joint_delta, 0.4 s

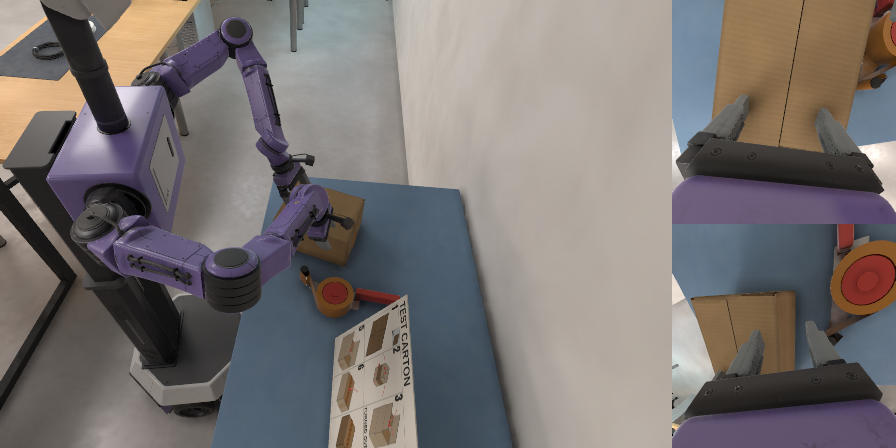R joints 101 36 66 106 65 62 76, 526 -64 168, 28 23 -93, -28 -91 -30, 59. L joints 114 40 47 125 48 53 55, 461 110 141, 38 -18 -91, -44 -90 0, 94. Torso joints 796. Base. Camera 415 -776 1054, 12 64 -76, 99 -11 6

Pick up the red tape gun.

R455419454185676635117501 L494497498496502497499501 B500500500
